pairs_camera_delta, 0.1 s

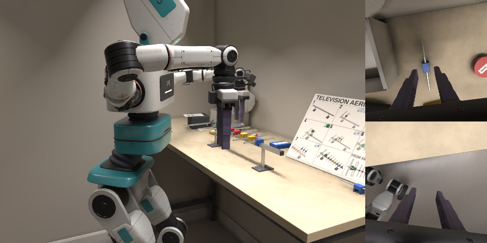R 124 64 996, 1 98 21, 13 21 -97, 46. L 321 -15 1866, 2 98 22, 41 19 -89, 38. Base. Camera 452, -1 -98 -21

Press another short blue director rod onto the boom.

L: position x=+1 y=+6 z=+1 rotation rx=-0.5 ry=+0.5 rz=+0.3 | base forward=+0 left=+0 turn_left=+0.0
